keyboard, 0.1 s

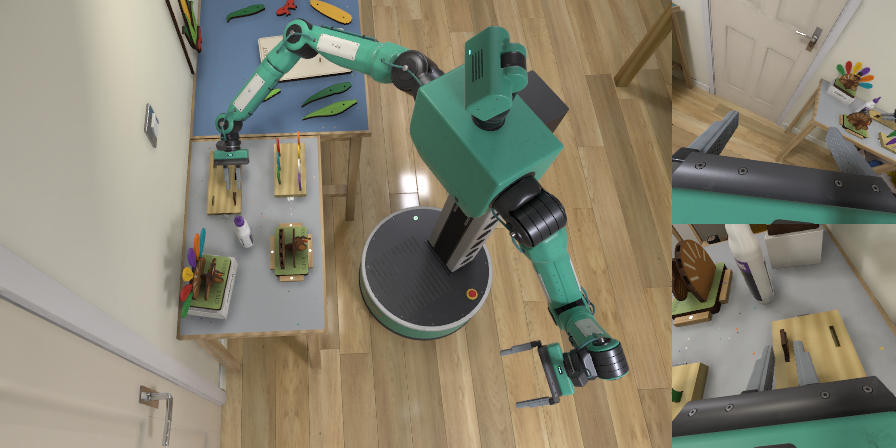R -328 1681 852, 4 58 -82, -100 1 -4, 25. L 428 1331 177, -88 45 -14, -25 -19 95, 110. Base. Camera 1734, 1 92 39, 100 -1 0

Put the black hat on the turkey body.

R> f2 s3
